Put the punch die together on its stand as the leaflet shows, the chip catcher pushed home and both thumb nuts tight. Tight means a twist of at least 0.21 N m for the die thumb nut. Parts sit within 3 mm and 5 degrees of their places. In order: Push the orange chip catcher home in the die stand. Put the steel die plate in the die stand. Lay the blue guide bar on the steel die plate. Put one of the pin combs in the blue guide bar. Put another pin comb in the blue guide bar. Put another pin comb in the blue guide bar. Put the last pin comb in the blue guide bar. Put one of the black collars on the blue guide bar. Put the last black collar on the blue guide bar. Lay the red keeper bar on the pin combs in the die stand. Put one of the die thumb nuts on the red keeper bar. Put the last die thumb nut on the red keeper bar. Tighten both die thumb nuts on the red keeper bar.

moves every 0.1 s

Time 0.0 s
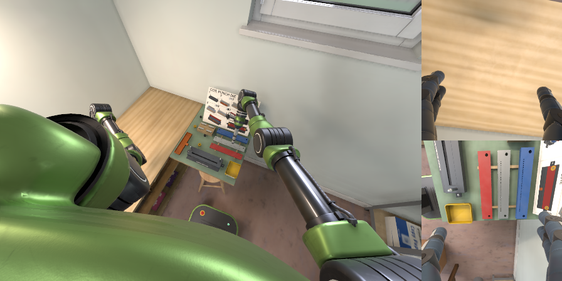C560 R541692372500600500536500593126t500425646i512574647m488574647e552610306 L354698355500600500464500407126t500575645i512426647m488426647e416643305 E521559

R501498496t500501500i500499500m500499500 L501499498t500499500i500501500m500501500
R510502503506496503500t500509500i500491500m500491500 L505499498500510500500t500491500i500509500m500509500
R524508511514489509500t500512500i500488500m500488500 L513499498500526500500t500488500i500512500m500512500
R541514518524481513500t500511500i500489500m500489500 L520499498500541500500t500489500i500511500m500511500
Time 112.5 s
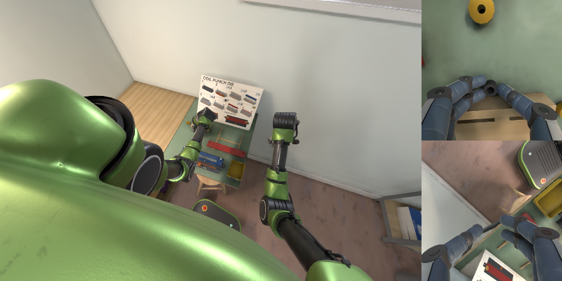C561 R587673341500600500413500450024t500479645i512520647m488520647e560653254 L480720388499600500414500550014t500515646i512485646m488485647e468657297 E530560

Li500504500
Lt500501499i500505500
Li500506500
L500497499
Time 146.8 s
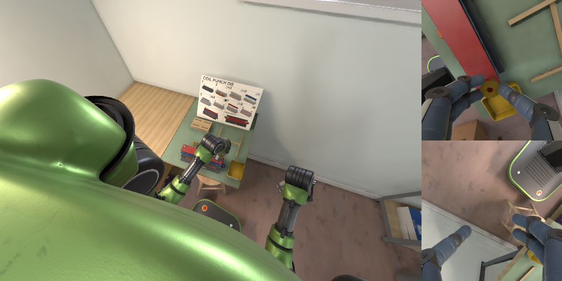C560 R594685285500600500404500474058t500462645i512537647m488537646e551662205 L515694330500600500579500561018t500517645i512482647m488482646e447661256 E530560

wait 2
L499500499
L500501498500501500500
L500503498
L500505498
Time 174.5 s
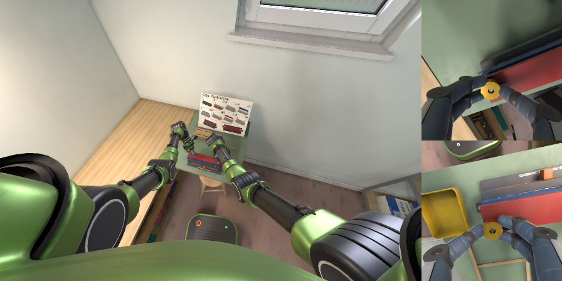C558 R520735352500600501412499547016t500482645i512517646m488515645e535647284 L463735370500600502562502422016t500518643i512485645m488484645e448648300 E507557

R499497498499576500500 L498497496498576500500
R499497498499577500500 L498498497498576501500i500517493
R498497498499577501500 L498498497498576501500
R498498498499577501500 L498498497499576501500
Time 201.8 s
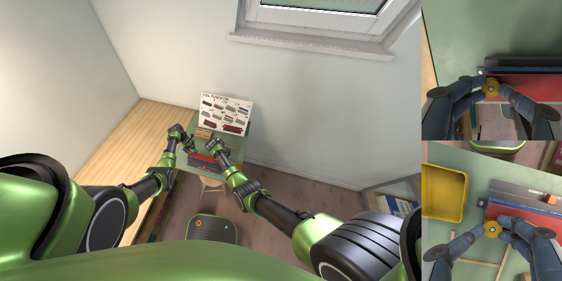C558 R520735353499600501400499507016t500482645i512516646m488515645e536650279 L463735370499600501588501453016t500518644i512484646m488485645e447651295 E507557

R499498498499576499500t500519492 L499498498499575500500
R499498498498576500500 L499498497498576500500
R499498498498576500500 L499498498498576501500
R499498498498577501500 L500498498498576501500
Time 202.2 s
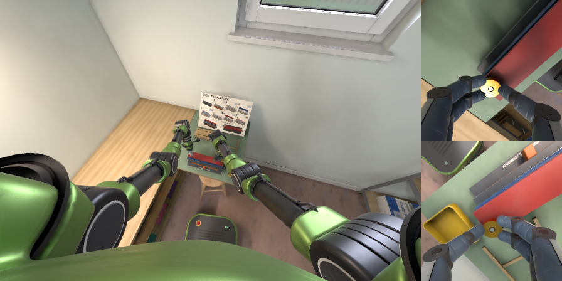C558 R520735353500600501438499578016t500482645i512515646m488515645e535641292 L462735370501600501526501403016t500518644i512484646m488485645e451643307 E507557

R499498498499577501500 L500498498499576501500t500479491m500514495
R498498498499577501500 L499498498499576501500
R498498498500577501500 L499498498500576502500
R498498499500577502500 L500498498500576502500
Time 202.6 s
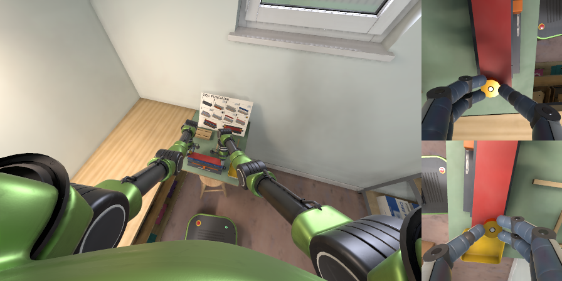C558 R520735352502600501517499599016t500482645i512515646m488515646e541642293 L462735370502600500446501416016t500517644i512484646m488485645e457643306 E507557

R498498499500577502500t500519492i500486495m500489496 L500498498500576502500t500480491i500516493
R498498500500577502500 L500498498500576502500
R499498500500577502500 L500498498501576502500
R499498500501576502500 L500498498501576502500
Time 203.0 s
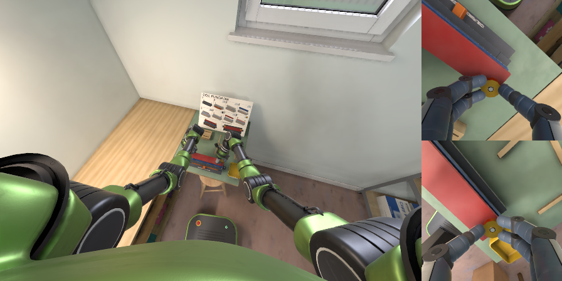C558 R520735352502600499584498554016t500482645i512516646m488515646e548651281 L462735370502600499402501482016t500518644i512484645m488485645e458651293 E507557

R499498500501567502500 L500498498501568502500
R499498500501555502500 L500498498501556502500
R499498500501537502500t500516493i500487495m500490496 L499498498501537501500
Rt500512496i500490497m500494498 L499498498501521501500
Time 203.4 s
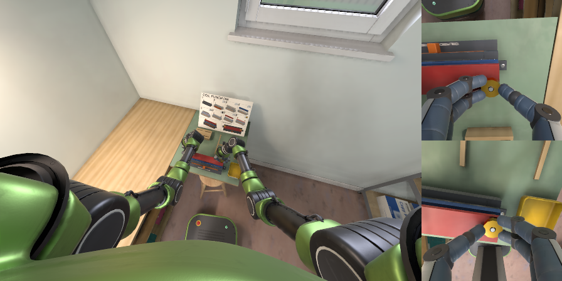C558 R520735353501600499600499491016t500483645i512516646m488515646e550657269 L462735370500600499411501545016t500518644i512485645m488485646e456657282 E507557

hold
Rt500513495i500489496m500492497
Rt500515494i500487495m500490496
Rt500516494i500486495m500489496
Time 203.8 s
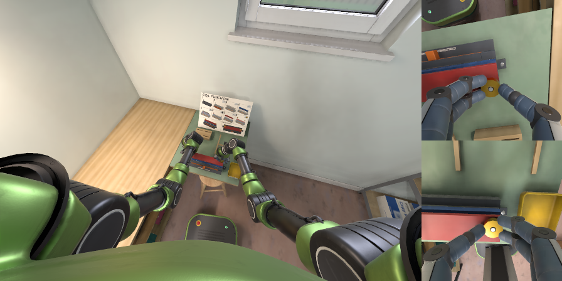C558 R519735352500600499599500484016t500483645i512516646m488516646e550657267 L462735370500600499415500552016t500518644i512485645m488485646e455657280 E507557

Rt500514494i500487495m500490496 L500498497501499500500t500483493i500513495m500513495
R500499499501495500500t500506498i500495498m500496499 L500499497501495500500t500493497i500506498m500505498
R500499499501488500500t500499500i500501500m500501500 L499499497501488500500t500501500i500499500m500499500
R500498499500471500500t500498500i500502500m500502500 L499498497501470500500t500502500i500498500m500498500
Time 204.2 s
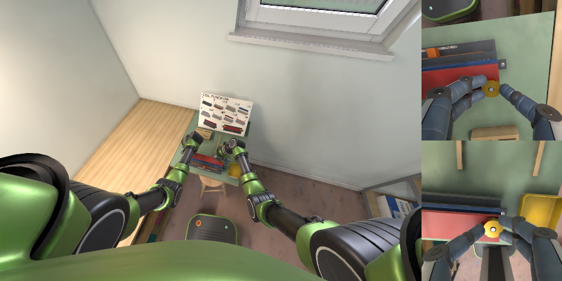C558 R519735353500600500600500491019t500481645i512518647m488517646e550657267 L462735370500600500411501546019t500520645i512484646m488483646e455657280 E507557

R500497499500452500500t500497500i500503500m500503500 L499497497500450500500t500502500i500496500m500497500
R500497499500437500500t500496500i500503500m500504500 L500497498500435501500t500503500i500495500m500497500
R500497498499429501500t500494500i500506500m500506500 L500497499500427501500t500504500i500494500m500495500
R500498498499427501500t500494500i500505500 L500497500500424501500t500505500i500495501m500494500
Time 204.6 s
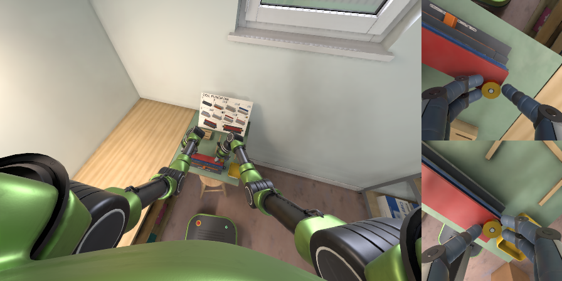C558 R520734353501600501585499553029t500476645i512522647m488522646e549652279 L463734369501600500402501479028t500524645i512479646m488479646e458652291 E507557

R500498497498426500500t500497500 L499497500499422501500t500503501m500496501
R500498496498426500500m500501500 L499497499499422501500i500498501
R499497495498426500500 L499496498499422501500
R500497496498426500500 L499497497499422501500i500499500
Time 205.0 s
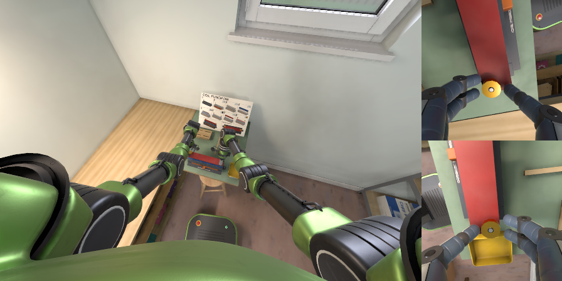C558 R520734353500600501521499598033t500474645i512525647m488524646e543643291 L463734369500600501451501413033t500526646i512476647m488475647e457644304 E507557

R500497496499426499500 L499497497499422500500
R501497497499426499500 L500498498499421499500
R501498496499426498500 L500497498499421499500
R501498497499426498500 L500498499499421499500
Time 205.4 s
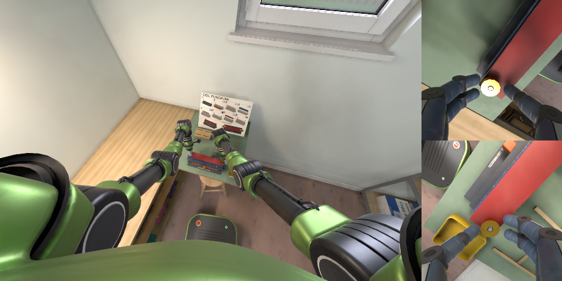C558 R520734352499600501443499582033t500474645i512525647m488524646e537640293 L463734369499600501534501406033t500526646i512476647m488476647e452643306 E507557

R501499497499426498500 L501498498500422499500
R502498498500426499500 L501498499500422499500
R502498498500426499500 L502498499500422499500
R502499498501426499500 L501498499500421499500
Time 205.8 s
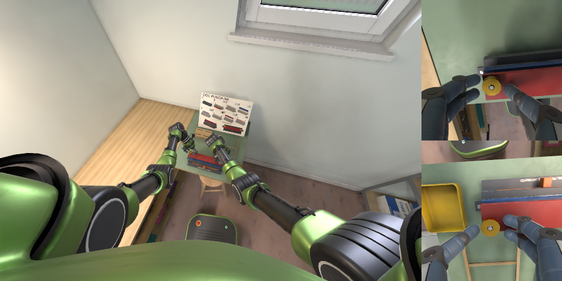C558 R520734353499600500401499516033t500474645i512525647m488524646e536648282 L463734370499600499593501463033t500526646i512476646m488476647e447651295 E507557

R502499498501426499500 L501499499501421499500
R502499499501426499500 L501499499501421499500
R502499499501427499500 L501498500502421499500
R501499499502429499500 L502498500502424499500
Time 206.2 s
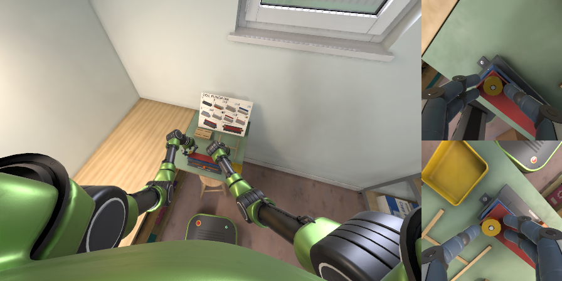C558 R520734353499600498420499440033t500474645i512525647m488524646e541656268 L463734370499600498589502546033t500526646i512476646m488476647e447658280 E507557

R501499499502432500500 L501498501503427500500
R500500500502438500500 L501499501503434500500
R500501500502447501500 L501500502503444500500
R500502501502461501500 L501501502503460500500
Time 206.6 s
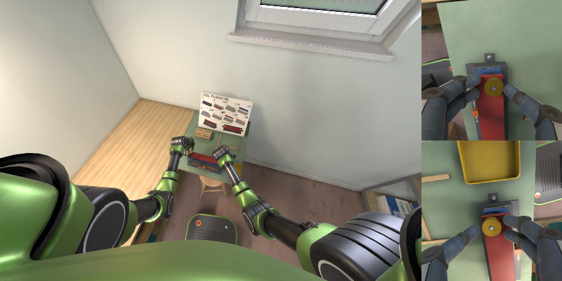C558 R520734353500600499474499403033t500474645i512525647m488524646e546660259 L462734370500600498538502592033t500526646i512476646m488476647e448661271 E507557

R501501500502477501500 L501500501503477500500
hold
L500499500501496501500
hold
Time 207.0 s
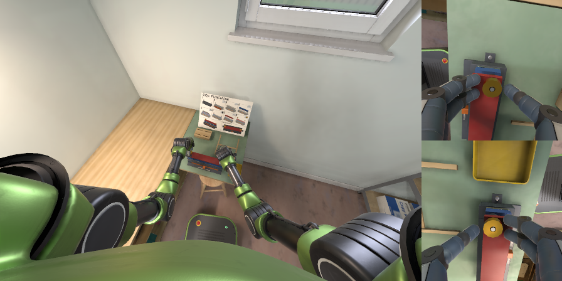C558 R520735353500600500488500401033t500474645i512525647m488524646e548661256 L463735370500600500525500597033t500526646i512476646m488476647e449661269 E507557

hold
L501499499500500500500
R500500499500501500500t500508500i500491500m500492500 L501499499500501500500t500494500i500508500m500506500
R500500499500503500500t500502500i500498500m500498500 L501499499500503500500i500510500
R500500499500510500500t500512496i500490497m500491497 L500499499500510500500t500494500i500505500m500506500
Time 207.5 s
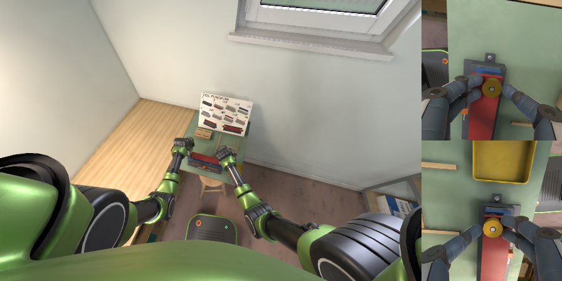C558 R520735353500600500487500401025t500478645i512520647m488520646e548661256 L463735370500600500526500597025t500522646i512481647m488479647e449661269 E507557

R500499499500520500500t500504500i500494500m500495500 L500499499500520500500t500494500i500505500m500506500
R500499499499534500500t500503501i500496500m500497501 L500499499500534500500t500493497i500504498m500505498
R500499498499548500500t500499501i500499500m500501501 L500499498500548500500t500483493i500513495m500512495
R501500499500559500500t500512495i500491496m500493497 L501500498500559499500t500476488i500518492m500516492
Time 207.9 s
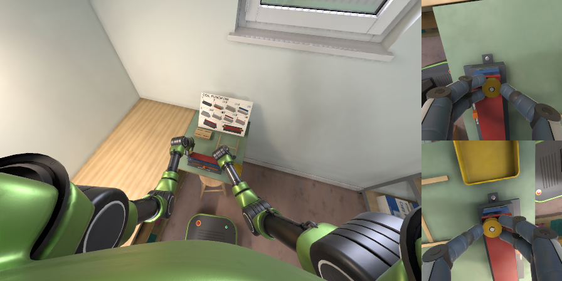C558 R520735353499600499458499409021t500480646i512518647m488517647e546659260 L463735370499600500554501584018t500520645i512484646m488485646e448661271 E507557

R501500499500566499500t500523489i500483493m500485493 L501499498500566499500t500477489i500516494m500514494
R501499498500569499500t500521490i500486494m500487494 L501499498500569498500t500477489i500516494m500514494
R501498498500570499500t500522489i500483493m500486494 L501498497500571498500t500476489i500517493m500516494
R501498497500570499500t500524488i500481492m500484494 L500498497500571498500i500518493
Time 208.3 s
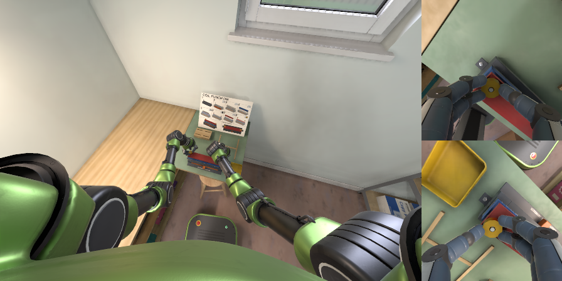C558 R520735353498600500408499461017t500482644i512517646m488515645e540655270 L463735370499600500596501527016t500518644i512485646m488485645e446658280 E507557

R500498497500570499500t500526487i500480492m500483493 L500498497500571499500t500476488m500517493
R500498497499571499500 L500498497499571499500
R499498496499571499500i500480491m500484493 L500498497499571499500
R499498496498571500500 L500498497498571500500
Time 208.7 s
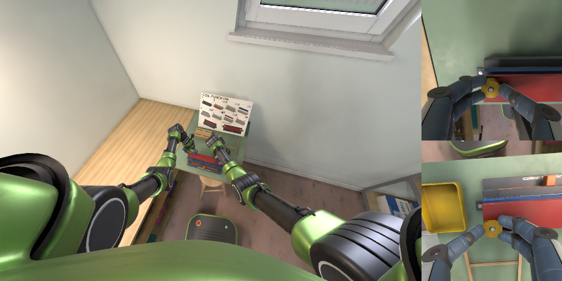C558 R520735353499600501407499536016t500482644i512517646m488515645e535647284 L463735370499600501588501452016t500517644i512485646m488485645e447651295 E507557

R498498496499571500500 L499498497498571500500
R498498497499566500500 L500498497498566500500t500476489i500519492
R498498497499557500500 L499498497498557500500
R497498497499543501500 L500498497499543500500
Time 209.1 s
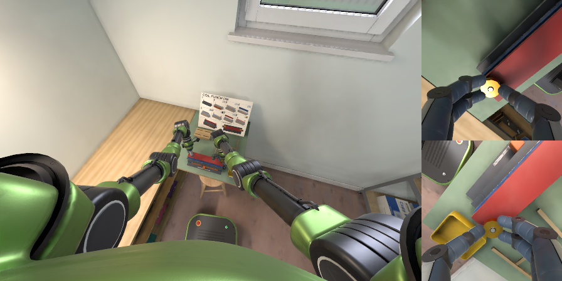C558 R520735352501600501453500588016t500483644i512515645m488515645e536639294 L462735369500600501534501406016t500517644i512484646m488485645e450643307 E507557

R499498499499527501500t500525487i500483493m500483493 L500498497499527500500
L501498498i500523490m500515494
Rm500480492
Lt500479490m500512495
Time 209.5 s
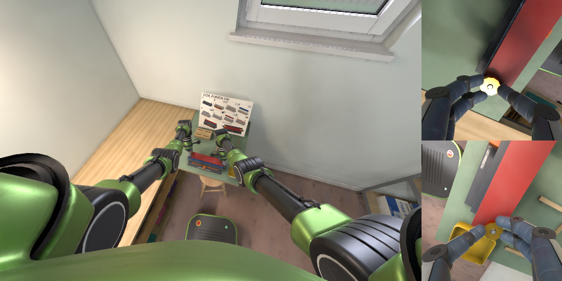C558 R520735352501600500474501597015t500483643i512514645m488517645e538638296 L462735369501600500512500401015t500516644i512481647m488488645e453641309 E507557

hold
hold
R501498500501510501500 L503499498500510501500t500480491m500511496
R500498500501520501500 L503499498500519500500
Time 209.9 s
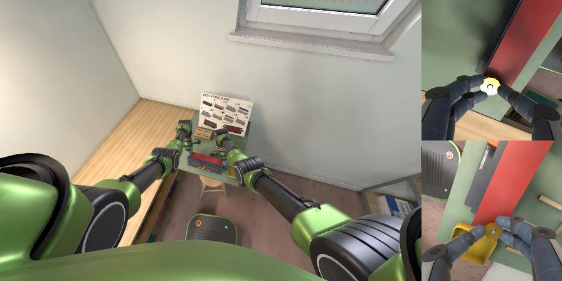C558 R520735352501600500478500598015t500483643i512514645m488517645e538638296 L462735369500600500507500400015t500516644i512481647m488488645e453641309 E507557

R501498500501528501500 L503499498500527500500
R501498500501530501500i500486494 L503499498500529500500
R502498500500523501500m500478491 L504498498500522501500t500482492m500508497
R503498500500514501500i500490496m500477491 L505498497500514501500m500505497
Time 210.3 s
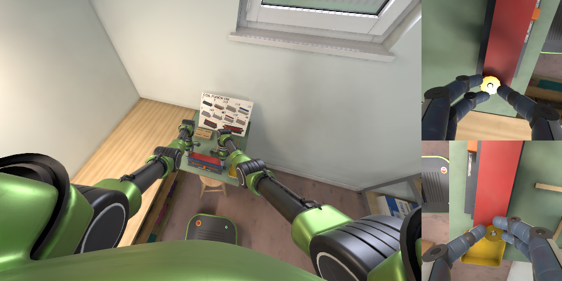C558 R520735352501600500506500600013t500484643i512510644m488519646e541640294 L462735369500600500481500402013t500516644i512480647m488491645e456640310 E507557

L505498497
Rt500523488i500492496m500476490 Lt500483493i500524490m500503498
R504498499 Li500525490m500502499
Li500526489
Lm500503499
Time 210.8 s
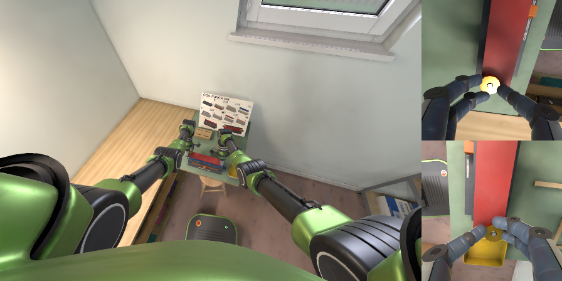C558 R520735352501600500509500600013t500484643i512509644m488519646e542640294 L462735369500600499478499402014t500516644i512480647m488491645e456640309 E507557

Rt500517492i500494497m500481493 Lt500487495i500520493m500502499
Rt500506498i500498499m500493498 Lt500496498i500507498m500501499
Rt500499500i500501500m500501500 Lt500501500i500499500m500499500
Rt500498500i500502500m500502500 Lt500502500i500498500m500498500
R504497499501501501500t500497500i500503500m500503500 L506498498501501500500t500503500i500497500m500497500
R505492499504500502500t500496500i500504500m500504500 L506492498506501499500t500504500i500497500m500495500
R505485498508501503500t500487501i500518501m500509500 L505486497512501498500t500513501i500489499m500481501
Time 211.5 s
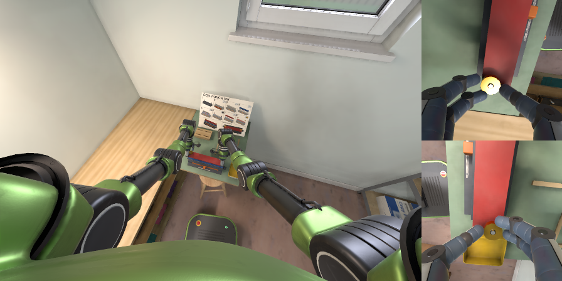C558 R520734352500600501510499600023t500479643i512514645m488524646e542641292 L463734369500600502477502403023t500520644i512475647m488485645e456641308 E507557

R512480495512507505500t500488502i500521501m500507500 L498481497517500498500i500493499m500478501
R519478491514514507500 L486479499521500497500t500510501i500496500
R526479488515522509500i500507501 L474479502525499497500t500504501m500493501
R530480488516526511500i500500501 L465479505529500496500m500500501
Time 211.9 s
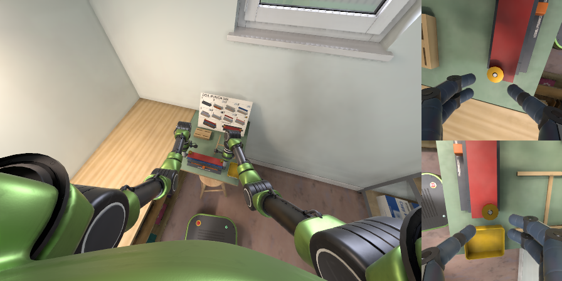C558 R525728351494599516526486596045t500469645i512532646m488530646e547653277 L457728371504597524477525406046t500531646i512469647m488467646e451653291 E507557

R531481488515527511500 L465480506528500496500
R529483489514524510500m500501500 L469482506524500497500m500502500
R521487491510518507500 L479487504517500498500
hold
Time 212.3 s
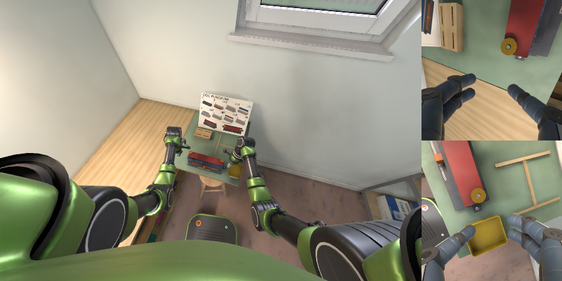C557 R534723348491594531550477584045t500469645i512530647m488530646e554660260 L449723374507588547479548415045t500531646i512469647m488469647e447659277 E507557

R505496498
hold
hold
hold
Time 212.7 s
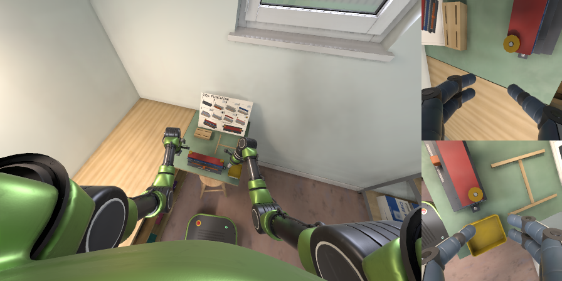C558 R534722348491594533552477582045t500469645i512530647m488530646e554660258 L448723374507587549479549416045t500531646i512469647m488469647e447660274 E507557

hold
hold
hold
hold
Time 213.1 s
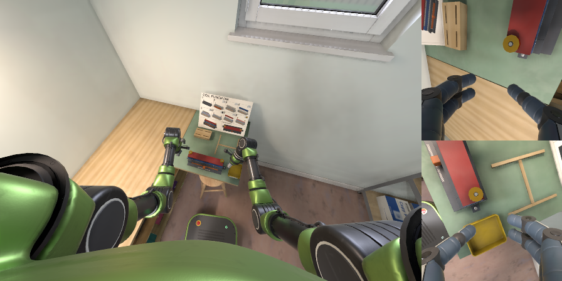C558 R534722348491594533552477582045t500469645i512530647m488530646e554661258 L448722374507587549479550416045t500531646i512469647m488469647e447660274 E507557

hold
hold
hold
hold
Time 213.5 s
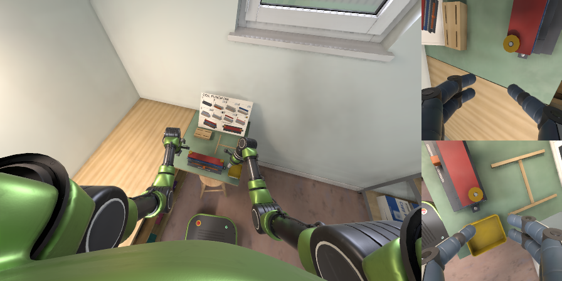C558 R534722348491594533552477582045t500469645i512530647m488530646e555661258 L448722374507587549479550416045t500531646i512469647m488469647e447660274 E507557

hold
hold
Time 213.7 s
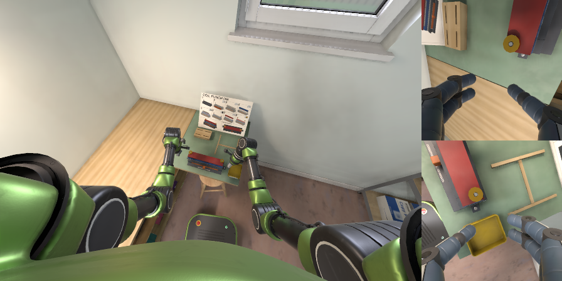C558 R534722348491594533552477582045t500469645i512530647m488530646e554661258 L448722374507587549479550416045t500531646i512469647m488469647e447660274 E507557

hold
L500499499
done
